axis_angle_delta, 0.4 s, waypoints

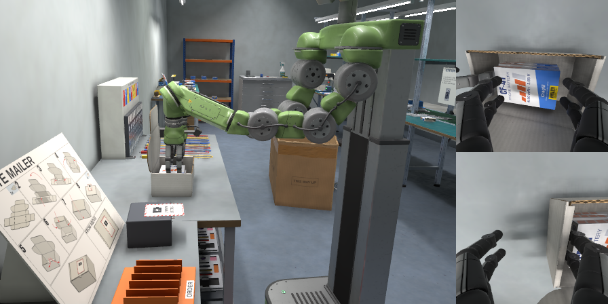R 607 -187 56, 7 -2 -100, 10 99 -1, 96, tips 18 -56 147, 18 56 147, -18 56 147, -18 -56 147. L 617 -25 93, -2 -21 -98, 10 97 -21, 100, tips 19 58 147, 18 -58 147, -18 -57 147, -18 58 147. Base. Camera 639 1260 478, -16 -95 -26, -99 16 3

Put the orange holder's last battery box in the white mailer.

right position: 0.0 0.0 0.0; gripper: 9.6; thumb: 0.0 0.0 0.0; index: 0.0 0.1 0.0; middle: 0.0 0.1 0.0; ring: 0.0 0.0 0.0
left position: -0.1 -0.2 1.4; rotation: 0.20 0.87 -0.46 0.1; gripper: 10.0; thumb: 0.0 0.0 0.0; index: 0.0 0.0 0.0; middle: 0.0 0.0 0.0; ring: 0.0 0.0 0.0
base: 0.0 0.0 0.0
